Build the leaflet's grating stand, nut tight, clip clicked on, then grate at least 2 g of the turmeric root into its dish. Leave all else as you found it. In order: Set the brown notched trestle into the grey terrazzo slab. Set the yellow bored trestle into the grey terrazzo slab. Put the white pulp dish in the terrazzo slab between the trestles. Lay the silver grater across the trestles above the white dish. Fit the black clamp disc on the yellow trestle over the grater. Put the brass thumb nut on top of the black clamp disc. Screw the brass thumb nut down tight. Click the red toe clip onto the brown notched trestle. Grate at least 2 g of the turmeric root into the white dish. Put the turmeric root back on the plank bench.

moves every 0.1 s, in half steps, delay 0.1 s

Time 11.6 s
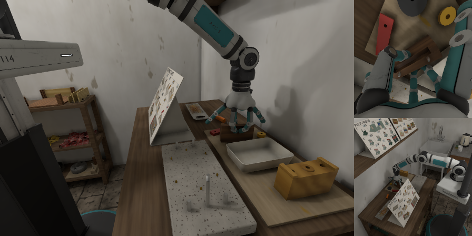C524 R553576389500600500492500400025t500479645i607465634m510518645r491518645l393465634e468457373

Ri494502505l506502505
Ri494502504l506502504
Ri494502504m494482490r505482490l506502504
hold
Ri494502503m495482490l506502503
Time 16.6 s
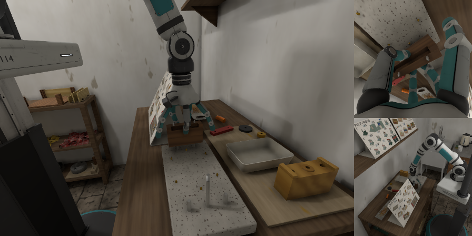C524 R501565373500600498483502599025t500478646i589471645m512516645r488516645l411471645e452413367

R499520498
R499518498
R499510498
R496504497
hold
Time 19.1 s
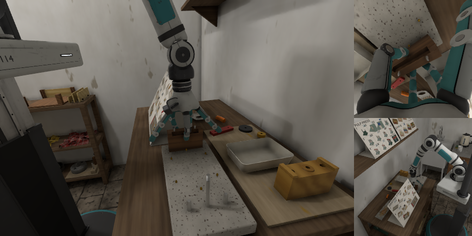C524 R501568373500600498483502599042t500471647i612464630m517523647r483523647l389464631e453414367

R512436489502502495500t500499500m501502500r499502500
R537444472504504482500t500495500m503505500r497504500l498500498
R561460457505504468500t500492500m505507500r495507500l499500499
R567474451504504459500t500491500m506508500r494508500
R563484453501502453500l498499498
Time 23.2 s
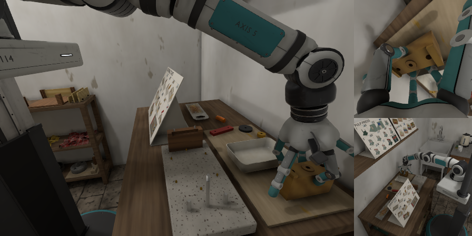C524 R574576329521598499484505599047t500468647i613464629m518526647r482526647l387463629e469472344

Rt500525487i494502505m489483490r512483490l507502506
Rt500523488i494502505m491484492r510484491l507502506
Rt500524488i494502505m492483492r509483491l506502505
Ri494502505r507482491l506502505
Rt500525487i494502504m492482491r507481491l506502505
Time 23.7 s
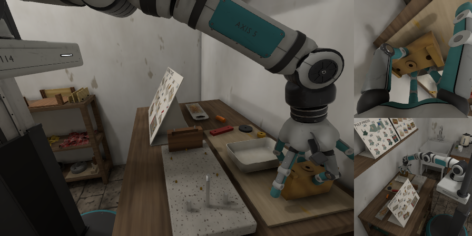C524 R574576329520598499484505599042t500471646i605466636m515525646r485525646l395466636e469472344

Ri494502504
Ri494502504m493481491r506481491
R496494500i493502504
hold
hold
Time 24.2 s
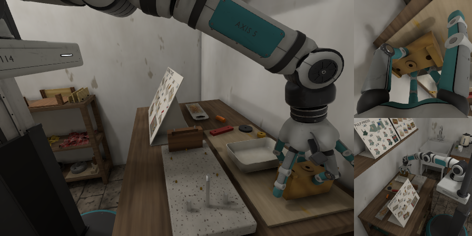C524 R574576329521598499484505599042t500471646i596469642m515525646r485525646l400468640e469471344

Rt500524487i496501502m494481491r505480491
hold
Ri496501502m495480491
R496488500
R496476500
R495458498t500525487m495480491r504479491
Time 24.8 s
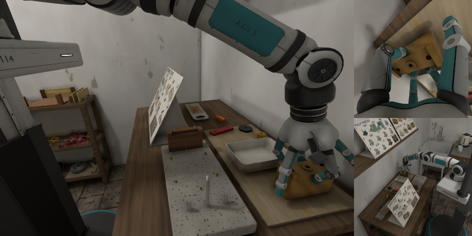C524 R574575329520598499484505599042t500470646i590471645m516524646r485524646l400468640e469468344

R489440497
R478426494500498500500
R460418490500496500500m496480491r504479491
R442420487
R428428483500498500500m497480492r503479492
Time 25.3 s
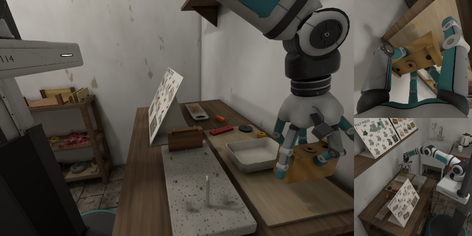C524 R568557327521598499483505598042t500470646i589471645m516524646r484524646l400468640e466441342

R420438483
R414448482501498502500
R410456479m498480492r502480491
R408462478
R405470477t500524488m499481493r501480492
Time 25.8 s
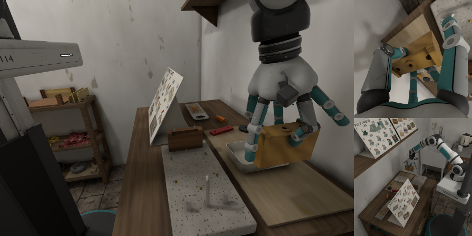C524 R545543322521598500481504598042t500470647i589471645m516524646r484524646l400468640e453415340

R403476478
R402482477498502501500
R403490478t500524488m500481493r499481493
R411500481501504502500
R429510484501504502500t500523488m501482493
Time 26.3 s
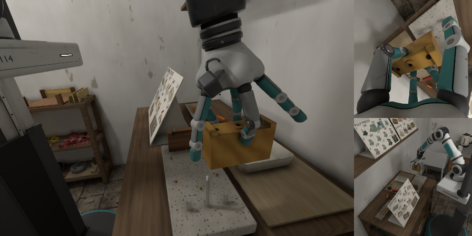C524 R519539317522598499482505598042t500470647i589471645m516523646r484523646l400468640e440401338

R452518488r498482493
R476522495m501482494
R492516498
R497508499
hold
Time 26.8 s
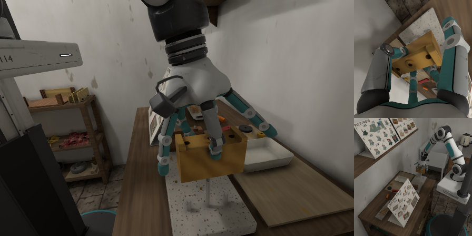C524 R511544315521598499484504599042t500469647i589471645m516523646r484523646l400468640e439402336

hold
Rt500524488m502482494r497482494
R498498501
hold
hold
Rm504482494r496482494
R497498499
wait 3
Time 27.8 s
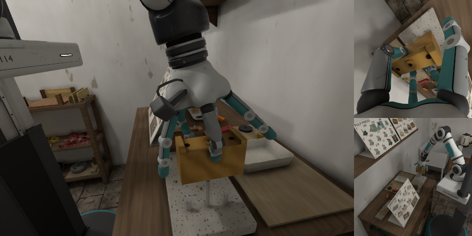C524 R511544315521598499484504599042t500469647i589471645m517523646r484523646l400468640e440402336

R498500501498502501500
R497502502
R497508502
R498512501t500523488m505483494r495482494
R497514499
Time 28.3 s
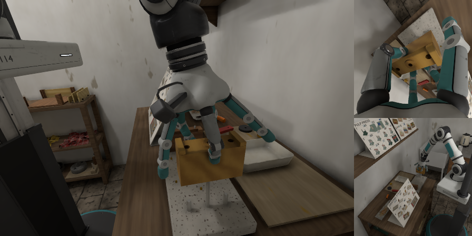C524 R511546315520598498485505599042t500469647i589471645m517523646r484523646l400468640e441403336

R497514499
R497520499
R497530499t500525487m504482494r496482494
R497536499
R499534498
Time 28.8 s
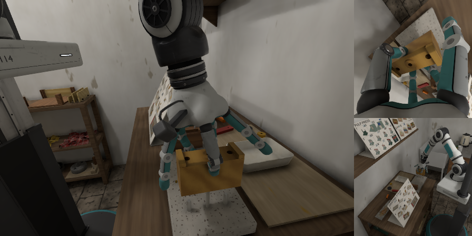C524 R511554315520598498484505599042t500469647i589471645m517523646r483522646l400468640e445407335

R497532499
R497530499
R497518499
R498506501499500498500
hold
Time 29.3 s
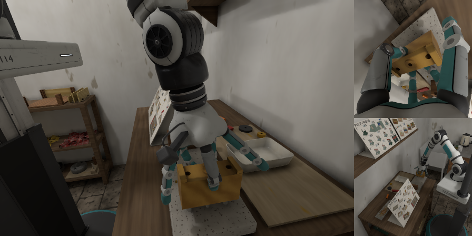C524 R511561315520598498484505599042t500469647i589471645m517523646r483523646l400468640e448412334

R497498499
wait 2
R498498501
R498502501
R497504499
R497506499
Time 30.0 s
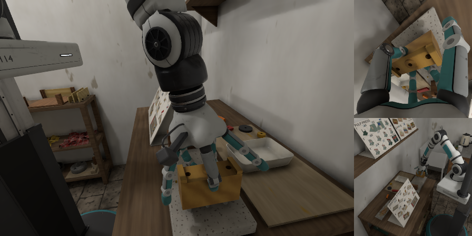C524 R511562315521598498484505599042t500469647i589471645m517523646r483523646l400468640e449413333

R497508499
R498512501
R498516501
R497520499
R497520499
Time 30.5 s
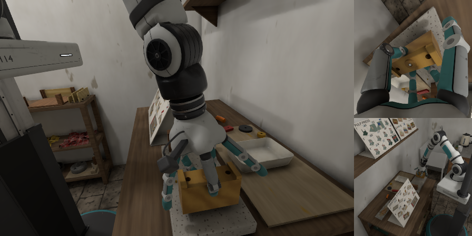C524 R511566315521598498484505599042t500469647i589471645m517523646r483522646l400468640e451416333

R497518499
R497510499
hold
R497498499
Rt500526486m504482494
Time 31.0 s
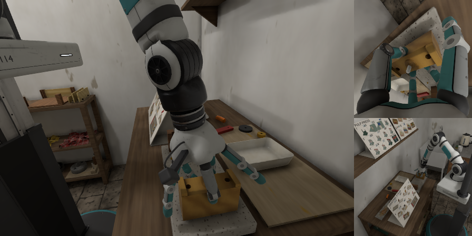C524 R511569315521598498484505599042t500469647i589471645m517523646r483522646l400468640e452418332

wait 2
R498500501t500514495m500492498r500492498
Rt500499500m500499500r500499500
Rm501500500r499500500
Rm501500500r499500500
Rt500500499m502501500r498501500
R499498498
Rt500496500i502500499m504504500r496504500l499500499
Rt500495500i512496493m505507500r495507500l493498495
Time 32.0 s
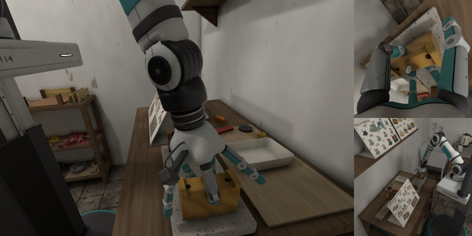C524 R511569315521598498484505599049t500465647i590471645m519525646r481525646l400468640e452418332

Ri517494489m504506500r496506500
Rt500499499i517494488m502503500r498503500l491497493
Ri512496491m500501500l493498494
Rt500501500i508498494l495498495
Ri505499496l496499496
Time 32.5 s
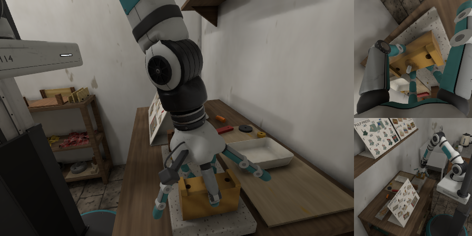C524 R511569315521598498484505599060t500462646i610464631m522531646r478530646l391465632e452418332

Rl496499496
Rl498499498
Ri502499498l498499498
Rl498499498
R497494499l496499496
R497484499i501500499
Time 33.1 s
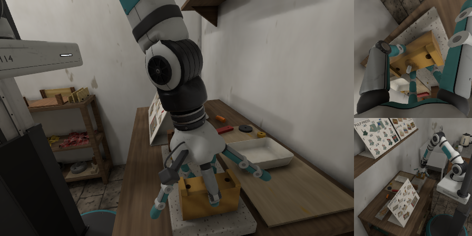C524 R511569315521598498484505599059t500462647i613463629m522531646r478530646l391465633e452418332

R498470501
R498456501
R498450501
R497450499
R497456499
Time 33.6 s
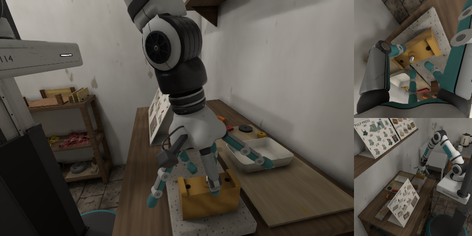C524 R511560315521598498484505599059t500462647i613464629m522531646r478530646l391465632e447410334

R497468499
R498480501
hold
hold
R499500498
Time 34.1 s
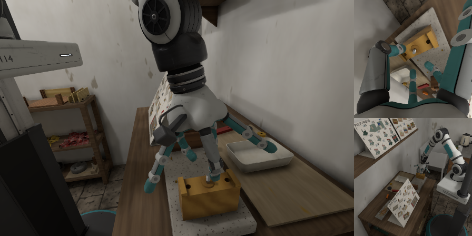C524 R511554315521598498484505599059t500462647i613464629m522531646r478530646l391465632e445407335

hold
Rt500498501i498500501m501502501r499502501l498499498
Rt500485504i492502507m509512504r492512504l504501503
Rt500468504i483505512m520527504r481527504l514504509
Rt500459501i477508515m525534501r475534501l520506512
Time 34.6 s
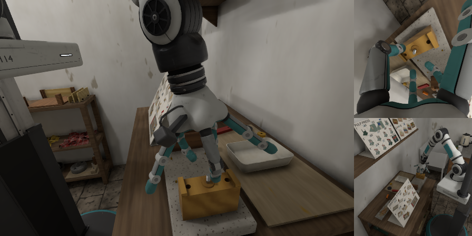C524 R511554315521598498484505599075t500454650i609464632m527537649r473537649l394466635e445407335

Rt500466497i479507512m522531496r477531496l517506509
Rt500479495l509503503
Rt500488496
Rt500493498
hold
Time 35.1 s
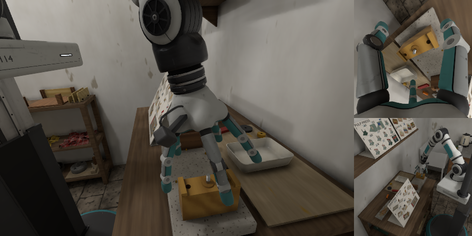C524 R511554315521598498484505599158t500411647i586472646m552572647r448572647l416473648e445407335

Rt500501500m501501500
R502492503499500498500t500510500i497501500m498497500r502497500l503501500
R511484512498498497500t500513500i493502500m496494500r504494500l506502500
R521476525495496491500t500511500i491503500m494491500r506492500l509503500
R531470535489496481500t500502500i491503500m497495500r503497500l509503500
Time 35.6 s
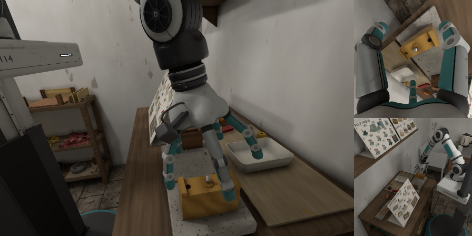C524 R513552317523597497484507598149t500419647i580474647m549568647r450568647l419474647e444406337

R540468542487498468500t500499500i496501500m498497500r503497500l504501500
R546470550488498458500t500499500i497501500m498498500r502497500l503501500
R549476551490498453500t500501500
R553482553493496451500t500503500
R558486559500494454500t500505501i492503501m495493501r505494501l508503501
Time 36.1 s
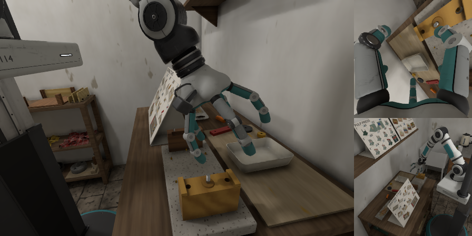C524 R526544329554583488487522597139t500421647i573476647m545563647r455562647l427476647e444403346

R564492565504494466500t500501500i500500499m500499500r501500500l501500500
R569500567507494487500t500502500i497501500m498497500r502497500l503501500
R571508566511494515500t500499499i504499499m502503499r498503499l497499499
R567514559513496536500
R558520550509498545500
